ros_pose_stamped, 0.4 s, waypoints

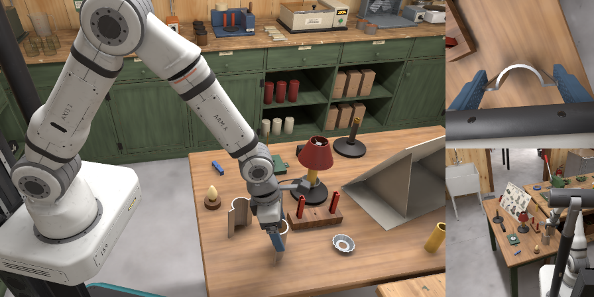R 591 83 96, 32 2 -95, 6 -100 0, 85. Base. Camera 571 -443 735, -18 78 -60, 98 22 -1
pose: {position: {x: 0.5910, y: 0.0833, z: 0.0958}, orientation: {x: -0.986, y: -0.028, z: -0.164, w: 0.006}}
gripper: {position: 0.0855}
base: {forward: 0.0000, left: 0.0000, turn_left: 0.000}

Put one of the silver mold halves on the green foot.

pose: {position: {x: 0.5663, y: 0.1856, z: 0.1903}, orientation: {x: -0.953, y: -0.248, z: -0.172, w: 0.016}}
gripper: {position: 0.0765}
base: {forward: 0.0001, left: 0.0000, turn_left: 0.000}
